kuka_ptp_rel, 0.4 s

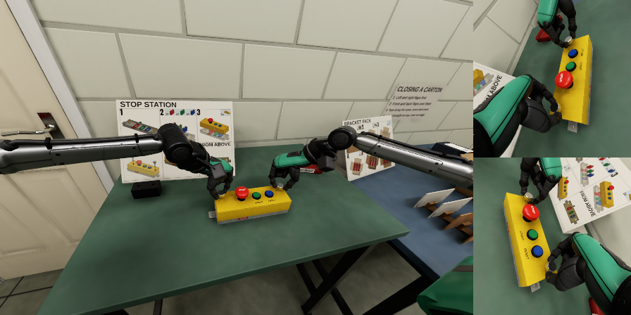R joints 82 93 -72 119 100 -55 -14, 449 -314 957, 1 0 -100, 78 63 1, 9, tips 9 30 123, 17 62 125, 7 45 62, -10 42 56, -22 42 50. L joints 111 18 -102 95 90 -45 19, 478 -126 958, 0 0 -100, -47 88 0, 9, tips 16 -30 124, 16 -64 125, 6 -45 63, -10 -42 56, -22 -41 51. Torso joints 223. Base. Camera 153 -33 1294, 78 -33 -53, -36 -93 5

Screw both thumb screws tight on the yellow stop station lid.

R: PTP_REL {A1 -0.05, A2 -6.01, A3 0.26, A4 -10.57, A5 14.65, A6 -9.50, A7 -30.02}
R: GRIP(15.4)
R: SET_thumb({thumb_x 1.5, thumb_y -4.0, thumb_z 0.7})
R: SET_index({index_x -0.1, index_y 4.0, index_z 0.5})
R: SET_middle({middle_x 0.0, middle_y -1.0, middle_z 3.6})
R: SET_ring({ring_x 0.1, ring_y 0.0, ring_z 2.7})
R: SET_little({little_x -0.6, little_y -0.2, little_z 1.4})
L: PTP_REL {A1 0.84, A2 -2.84, A3 -0.24, A4 3.95, A5 -17.45, A6 -9.66, A7 35.43}
L: GRIP(13.4)
L: SET_thumb({thumb_x -0.2, thumb_y 3.2, thumb_z 0.2})
L: SET_index({index_x -0.2, index_y -3.0, index_z 0.5})
L: SET_middle({middle_x 0.0, middle_y 0.5, middle_z 2.5})
L: SET_ring({ring_x 0.2, ring_y 1.1, ring_z 2.3})
L: SET_little({little_x -0.1, little_y 1.0, little_z 2.0})
SET_torso({t1 2.5})
